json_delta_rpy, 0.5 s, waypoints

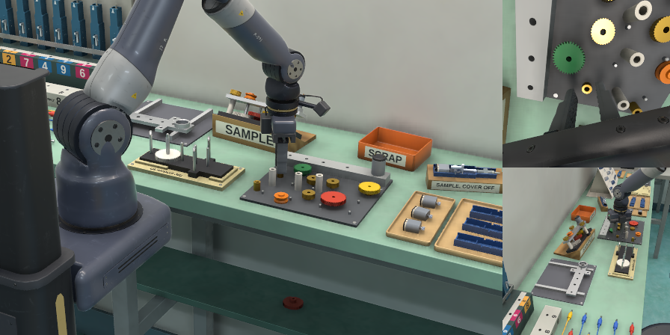R 443 -199 29, 0 0 -100, -87 -50 0, 28. Base. Camera -1055 -851 782, 82 39 -42, 44 -90 1

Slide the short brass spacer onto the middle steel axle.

{"arm": {"position": {"x": -0.7, "y": 0.1, "z": -15.6}}, "base": {"forward": 0.1, "left": 0.0, "turn_left": 0.0}}
